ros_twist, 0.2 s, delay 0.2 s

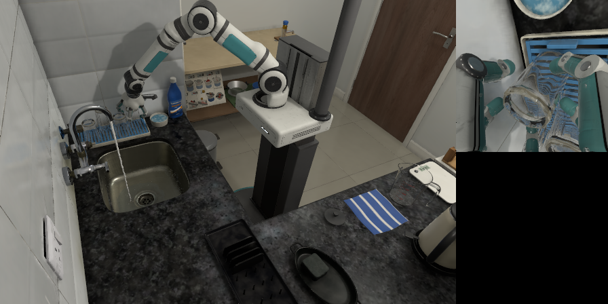R 555 -440 943, 4 -45 -89, 92 37 -15, 78, tips 0 -46 146, 45 -15 147, 28 39 147, -27 38 147, -45 -14 146. Base. Camera 797 886 1804, -39 -64 -66, -87 49 5

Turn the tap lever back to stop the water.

twist: {linear: {x: 0.036, y: 0.162, z: 0.139}, angular: {x: 0.28, y: -0.60, z: -0.13}}
gripper: {position: 0.056}
thumb: {thumb_x: 0.000, thumb_y: 0.036, thumb_z: 0.000}
index: {index_x: -0.033, index_y: 0.008, index_z: 0.000}
middle: {middle_x: -0.024, middle_y: -0.027, middle_z: 0.000}
ring: {ring_x: 0.019, ring_y: -0.028, ring_z: 0.000}
little: {little_x: 0.032, little_y: 0.006, little_z: 0.000}
cmd_vel: {linear: {x: 0.000, y: 0.000}, angular: {z: 0.00}}
